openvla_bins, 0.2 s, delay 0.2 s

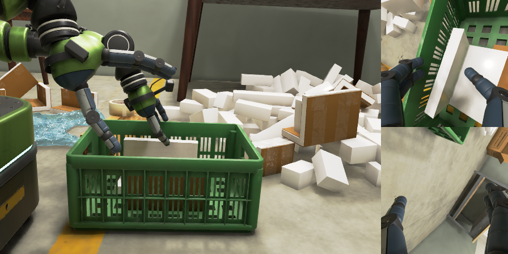R -79 -33 555, 80 58 17, 52 -80 31, 126, tips 0 -75 146, 12 74 147, -12 75 147. L -73 6 933, 37 63 68, 20 66 -72, 68, tips 0 43 145, 12 -42 147, -12 -42 147. Camera 419, 5 -96 -26

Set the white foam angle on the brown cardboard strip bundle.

128 128 128 128 128 128 255 128 128 128 128 128 128 128 128 128 128 150 135 125 127 128 60 128 121 128 128 135 128 128 135 128
